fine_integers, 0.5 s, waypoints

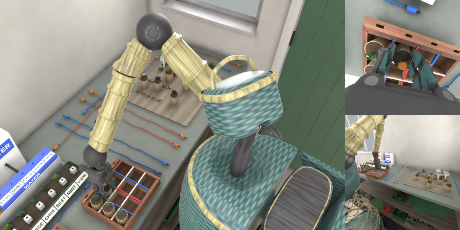R 515 144 876, -1 0 -100, 16 -99 0, 44. Base. Camera -104 493 2060, 41 -53 -75, -78 -62 1
51540,14369,87567,31317,2471,-143,4395,0,0,0

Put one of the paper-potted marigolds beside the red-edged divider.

51507,14419,87231,31325,2474,-128,4910,-1,0,3
